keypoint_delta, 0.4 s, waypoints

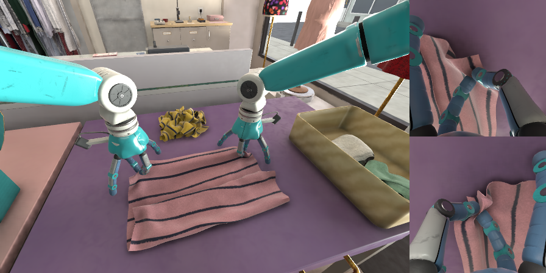R 118 376 403, -1 100 -1, -49 -1 -87, 0, tips 0 -6 120, 76 0 122, 0 6 120, -79 0 120. L -170 344 305, -1 100 1, -87 -1 50, 0, tips 0 0 122, 75 0 122, 0 -12 121, -75 0 122. Base. Head -15 38. Camera 1197, 0 62 79, 100 0 0

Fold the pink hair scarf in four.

R503477498501501499501501499t500518487i500500500m500475479r502500501 L500500500t500480483i500500500m500530477r500500500 B500500499
